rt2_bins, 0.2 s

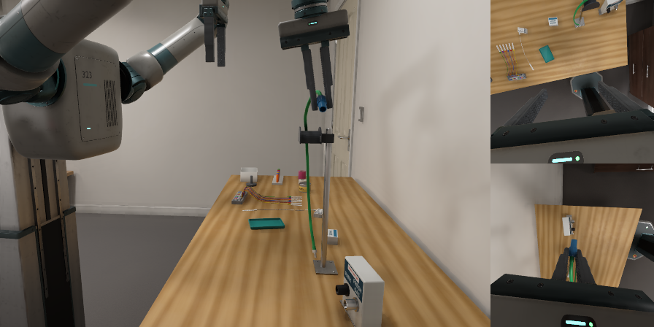R 697 -130 467, 16 6 -99, -99 2 -16, 17. L 398 194 591, 0 0 -100, 0 -100 0, 128. Camera 658 -856 474, -16 97 -18, 99 16 0

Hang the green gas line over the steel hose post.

0 129 119 92 140 143 139 255 128 128 128 128 128 128 0
